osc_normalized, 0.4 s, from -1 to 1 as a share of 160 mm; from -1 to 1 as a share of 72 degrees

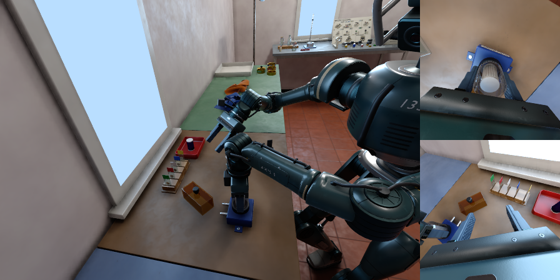R 517 -267 162, 76 12 -63, 15 -99 0, 70. L 503 -60 70, 1 0 -100, 38 93 0, 53. Base. Camera 669 368 603, -18 -82 -54, -96 28 -10

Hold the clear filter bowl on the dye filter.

[0.000, 0.000, 0.000, 0.000, 0.000, 0.000, -0.27, -0.001, -0.002, -0.002, 0.007, -0.001, -0.662, 0.25, 0.000, 0.000, 0.000]
